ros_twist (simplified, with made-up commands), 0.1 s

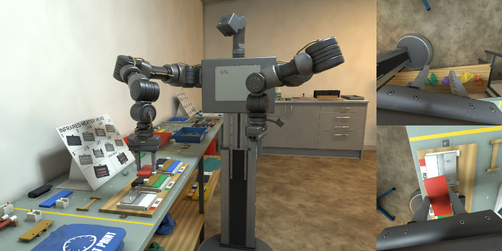R 572 -306 129, -1 0 -100, 13 -99 0, 46. L 392 94 146, 0 0 -100, 94 -34 0, 48. Base. Camera 1438 73 461, -95 -24 -18, -24 97 -2

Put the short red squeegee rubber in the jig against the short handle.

right_twist: {linear: {x: 0.123, y: 0.036, z: -0.147}, angular: {x: -0.01, y: 0.02, z: -0.26}}
right_gripper: {position: 0.038}
left_twist: {linear: {x: 0.000, y: 0.000, z: 0.000}, angular: {x: 0.00, y: 0.00, z: 0.00}}
left_gripper: {position: 0.048}
cmd_vel: {linear: {x: 0.000, y: 0.000}, angular: {z: 0.00}}
